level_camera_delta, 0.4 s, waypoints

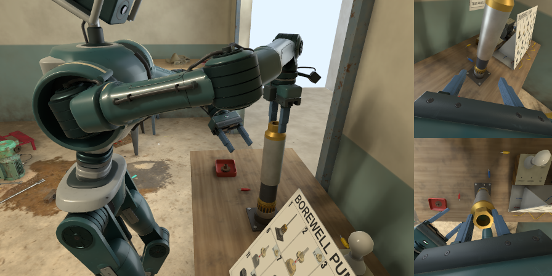R 198 293 690, 0 100 -1, 31 -1 -95, 40. L 113 413 801, 49 55 -67, -80 0 -59, 72. Base. Camera 633, 0 44 90, 100 -1 0

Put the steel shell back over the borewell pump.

R500546501500500501461 L500500500501501500500 B499500500
